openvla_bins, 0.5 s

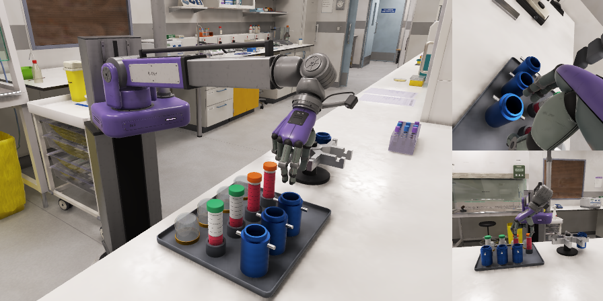R 155 46 725, -1 92 38, -57 31 -76, 60, tips 15 10 122, 23 85 123, 6 85 123, -9 32 78, -18 32 70. Base. Camera 454, 0 -93 -37

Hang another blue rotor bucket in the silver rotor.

120 148 117 127 128 127 166 128 128 128 128 128 128 128 128 128 128 128 128 128 128 128 128 128 128
